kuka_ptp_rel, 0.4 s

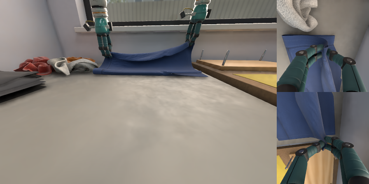R joints 116 65 -71 54 89 -91 30, 688 -371 932, 16 -4 -99, 95 -25 17, 0, tips 0 -3 145, 12 11 146, -12 11 146. L joints 127 32 -92 43 -76 78 23, 709 61 877, 18 -5 -98, 95 -25 18, 1, tips 0 14 145, 12 -5 147, -12 -5 146. Torso joints 358. Base. Head -9 26. Camera 183 -14 910, 89 -14 -44, -15 -99 0

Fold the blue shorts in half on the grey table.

R: PTP_REL {A1 -3.45, A2 -6.15, A3 0.27, A4 -10.81, A5 -2.10, A6 6.17, A7 -5.56}
L: PTP_REL {A1 -2.03, A2 -2.94, A3 -0.10, A4 -5.09, A5 -1.04, A6 -2.90, A7 -2.34}
L: GRIP(0.0)
